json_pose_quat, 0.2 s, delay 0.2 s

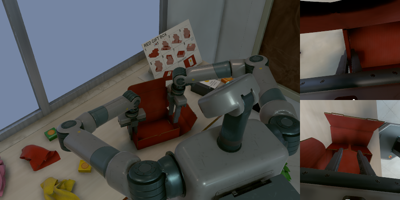R 608 -115 80, -1 9 -100, -100 1 1, 49. L 609 108 20, 0 0 -100, 0 -100 0, 10. Base. Camera -373 414 1233, 68 -28 -68, -38 -93 0
{"right": {"position": [0.608, -0.115, 0.080], "rotation": [0.028, -0.702, 0.711, 0.032], "gripper": 0.049}, "left": {"position": [0.609, 0.108, 0.020], "rotation": [0.002, -1.000, 0.000, -0.001], "gripper": 0.010}, "base": [0.000, 0.000, 0.000]}

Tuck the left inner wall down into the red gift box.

{"right": {"position": [0.608, -0.116, 0.073], "rotation": [0.027, -0.702, 0.711, 0.034], "gripper": 0.050}, "left": {"position": [0.609, 0.107, 0.006], "rotation": [0.001, -1.000, 0.000, 0.000], "gripper": 0.008}}
